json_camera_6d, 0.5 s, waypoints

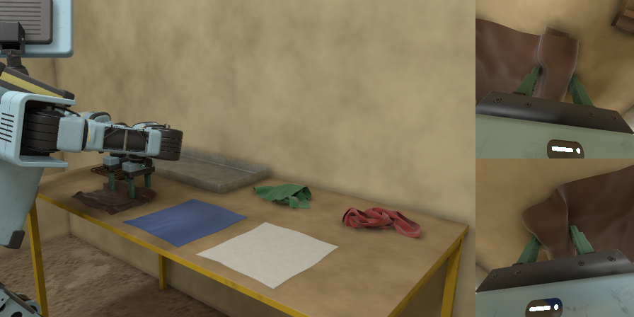R -360 126 1656, -1 97 26, -65 19 -74, 59. L -452 104 1728, -1 97 25, 65 -18 74, 59. Base. Camera 1366, 1 -97 -26
{"right": {"position": [-0.360, 0.126, 1.656], "rotation": [0.760, 0.172, -0.627, -0.650, 0.189, -0.736], "gripper": 0.059}, "left": {"position": [-0.452, 0.104, 1.728], "rotation": [-0.761, -0.169, 0.626, 0.648, -0.184, 0.739], "gripper": 0.059}, "base": [0.000, 0.000, 0.000]}

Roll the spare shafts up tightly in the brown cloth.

{"right": {"position": [-0.360, 0.125, 1.655], "rotation": [0.761, 0.174, -0.625, -0.648, 0.195, -0.736], "gripper": 0.054}, "left": {"position": [-0.452, 0.104, 1.729], "rotation": [-0.759, -0.171, 0.628, 0.651, -0.186, 0.736], "gripper": 0.054}, "base": [0.000, 0.000, 0.000]}
